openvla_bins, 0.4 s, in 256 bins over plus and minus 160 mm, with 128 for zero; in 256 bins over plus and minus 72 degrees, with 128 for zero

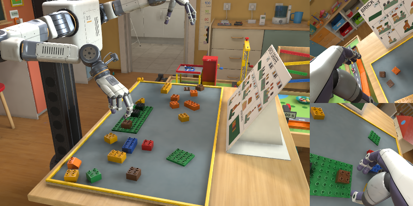R -124 33 1009, 1 91 41, 83 22 -52, 45, tips 15 17 124, 23 77 125, 6 77 125, -10 40 66, -21 39 59. L 109 -362 1263, 1 92 40, -97 -9 24, 96, tips 15 12 123, 21 -106 124, 4 -106 125, -13 -107 122, -28 -104 102. Camera 517, -1 -91 -40

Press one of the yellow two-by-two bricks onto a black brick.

111 152 88 128 138 132 119 128 128 128 128 128 128 128 128 128 128 128 128 128 128 128 128 128 128 128 128 128 255 128 128 128 128 128 128 128 128 128 128 128 128 128 128 128
